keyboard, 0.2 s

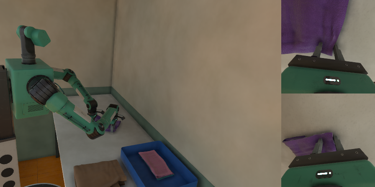R -147 873 1538, 1 99 12, -19 12 -98, 40. L -329 873 1570, 2 99 11, -19 11 -98, 40. Base. Camera 889, 3 32 95, 99 -11 0

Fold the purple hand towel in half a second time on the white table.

R> d1 w3 i1 x7 L> w3 x8
